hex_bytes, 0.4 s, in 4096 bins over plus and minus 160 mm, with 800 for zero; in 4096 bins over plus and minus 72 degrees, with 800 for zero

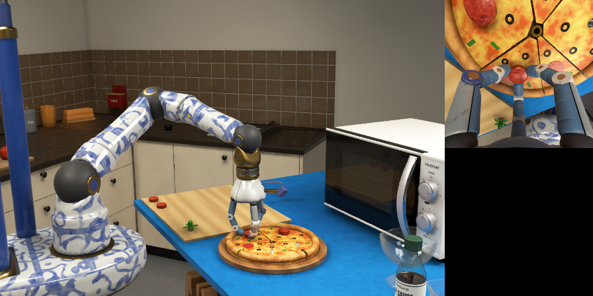R 60 538 1350, 1 100 0, -69 1 -73, 27, tips 0 -24 147, 18 11 146, -18 10 147. Base. Camera 579, 0 22 97, 100 2 0

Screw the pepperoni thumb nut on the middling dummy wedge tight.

7F67F88018037FA613C358007B880082C81B8097C7823801800800800
